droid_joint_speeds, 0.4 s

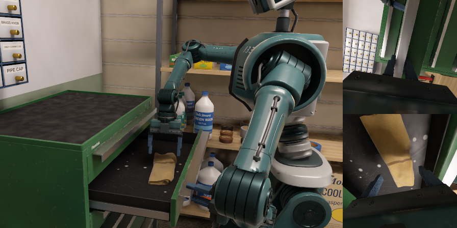R joints 95 29 -124 110 -94 49 -15, 385 -80 833, -1 17 -99, -100 -7 0, 98. L joints 29 53 -124 116 -90 -89 33, 253 169 823, 94 -34 0, 0 0 -100, 24. Torso joints 406. Base. Camera 181 932 1265, 17 -95 -26, -98 -19 3

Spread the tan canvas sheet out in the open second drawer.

[0.00, 0.00, 0.01, 0.00, 0.02, 0.00, -0.03, 0.11, 0.00, 0.00, 0.00, 0.00, 0.00, 0.00, 0.00, 1.00, 0.000, 0.000, 0.000, 0.000]
